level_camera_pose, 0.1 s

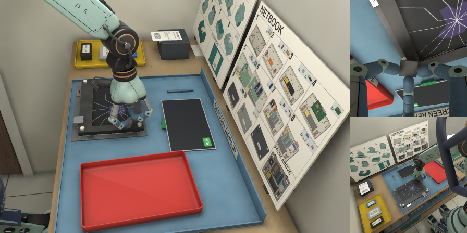R -83 609 701, 11 99 -2, 68 -6 73, 18, tips 0 -25 132, 17 15 131, -4 2 123. Base. Camera 662, 4 64 77, 100 -6 0
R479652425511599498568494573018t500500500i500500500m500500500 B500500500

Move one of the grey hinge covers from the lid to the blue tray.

R489654416512599497573493568003t500513492i489483488m501500500
